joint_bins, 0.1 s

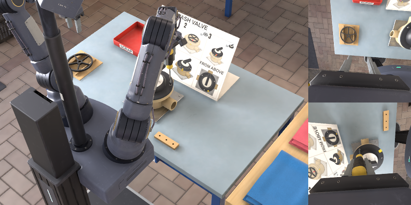R joints -32 35 -7 91 -16 64 129, 457 -42 251, 0 0 -100, -100 8 0, 29. L joints 0 -4 -17 108 -22 71 -12, 326 376 308, 0 0 -100, -1 -100 0, 46. Torso joints 566. Base. Camera -645 -980 1540, 50 47 -73, 65 -76 -5

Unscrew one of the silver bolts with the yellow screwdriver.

134 127 137 129 122 129 89 0 128 128 128 128 128 128 128 108 128 128 128 128
